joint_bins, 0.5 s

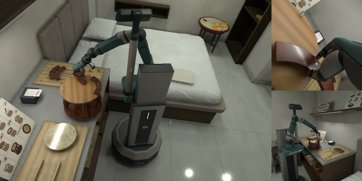R joints -86 13 110 19 -13, 92 546 1026, 14 1 -99, -11 99 0, 20, tips 14 23 124, 14 72 125, 6 44 63. Torso joints 591. Base. Camera -1088 397 2048, 68 -19 -71, -16 -98 11

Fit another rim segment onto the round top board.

128 129 129 126 128 13 127 117 133 126 139 133 128 128 128 128 128 128 128
